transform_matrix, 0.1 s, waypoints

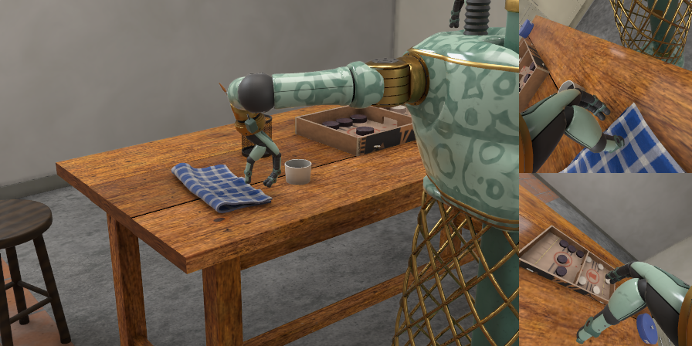R 369 -260 325, -1 0 -100, 98 -17 -1, 81, tips 13 -10 103, 18 89 104, 3 90 105. L 343 314 44, -1 33 -94, -5 94 33, 39, tips 13 -13 105, 17 -65 105, 3 -65 105. Camera -924 923 580, 84 -41 -35, -44 -90 -2
right matrix: 0.173 0.985 -0.005 0.369 0.985 -0.173 0.001 -0.260 0.000 -0.005 -1.000 0.325; gripper: 0.081; thumb: 0.013 -0.010 0.103; index: 0.018 0.089 0.104; middle: 0.003 0.090 0.105
left matrix: -0.998 -0.054 -0.011 0.343 -0.054 0.941 0.334 0.314 -0.008 0.334 -0.943 0.044; gripper: 0.039; thumb: 0.013 -0.013 0.105; index: 0.017 -0.065 0.105; middle: 0.003 -0.065 0.105

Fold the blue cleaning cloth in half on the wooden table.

right matrix: 0.172 0.985 -0.005 0.369 0.985 -0.172 0.003 -0.259 0.003 -0.005 -1.000 0.325
left matrix: -0.992 -0.127 -0.023 0.354 -0.128 0.941 0.314 0.310 -0.018 0.314 -0.949 0.061; gripper: 0.040; thumb: 0.013 -0.012 0.104; index: 0.017 -0.066 0.106
